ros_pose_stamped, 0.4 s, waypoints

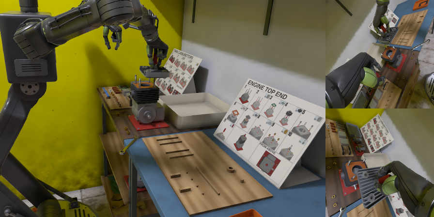R 501 -88 306, 1 1 -100, 75 66 2, 12, tips 16 33 124, 24 59 125, 6 62 125, -10 43 56, -22 41 51. L 364 134 354, 0 0 -100, -82 57 0, 10, tips 15 -29 124, 16 -65 125, 7 -44 74, -10 -41 66, -22 -39 60. Base. Camera 102 -1226 559, 34 87 -35, 94 -35 4
right_pose: {position: {x: 0.5007, y: -0.0879, z: 0.3064}, orientation: {x: 0.411, y: 0.912, z: 0.008, w: 0.004}}
right_gripper: {position: 0.0121}
right_thumb: {thumb_x: 0.0162, thumb_y: 0.0334, thumb_z: 0.1241}
right_index: {index_x: 0.0236, index_y: 0.0589, index_z: 0.1246}
right_middle: {middle_x: 0.0061, middle_y: 0.0620, middle_z: 0.1254}
right_ring: {ring_x: -0.0101, ring_y: 0.0428, ring_z: 0.0556}
right_little: {little_x: -0.0219, little_y: 0.0414, little_z: 0.0508}
left_pose: {position: {x: 0.3638, y: 0.1337, z: 0.3537}, orientation: {x: -0.464, y: 0.886, z: 0.001, w: 0.000}}
left_gripper: {position: 0.0102}
left_thumb: {thumb_x: 0.0152, thumb_y: -0.0291, thumb_z: 0.1240}
left_index: {index_x: 0.0156, index_y: -0.0647, index_z: 0.1254}
left_middle: {middle_x: 0.0066, middle_y: -0.0438, middle_z: 0.0742}
left_ring: {ring_x: -0.0100, ring_y: -0.0407, ring_z: 0.0659}
left_little: {little_x: -0.0216, little_y: -0.0387, little_z: 0.0595}
base: {forward: 0.0000, left: 0.0000, turn_left: 0.000}

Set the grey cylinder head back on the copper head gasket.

right_pose: {position: {x: 0.4880, y: 0.0024, z: 0.2959}, orientation: {x: 0.416, y: 0.909, z: 0.006, w: 0.003}}
right_gripper: {position: 0.0000}
right_thumb: {thumb_x: 0.0161, thumb_y: 0.0544, thumb_z: 0.1161}
right_index: {index_x: 0.0219, index_y: 0.0508, index_z: 0.1217}
right_middle: {middle_x: 0.0057, middle_y: 0.0509, middle_z: 0.1202}
right_ring: {ring_x: -0.0106, ring_y: 0.0424, ring_z: 0.0559}
right_little: {little_x: -0.0212, little_y: 0.0407, little_z: 0.0516}
left_pose: {position: {x: 0.3634, y: 0.1354, z: 0.3536}, orientation: {x: -0.464, y: 0.886, z: 0.000, w: 0.000}}
left_gripper: {position: 0.0100}
left_thumb: {thumb_x: 0.0154, thumb_y: -0.0290, thumb_z: 0.1240}
left_index: {index_x: 0.0154, index_y: -0.0646, index_z: 0.1253}
left_middle: {middle_x: 0.0057, middle_y: -0.0430, middle_z: 0.0740}
left_little: {little_x: -0.0213, little_y: -0.0386, little_z: 0.0596}
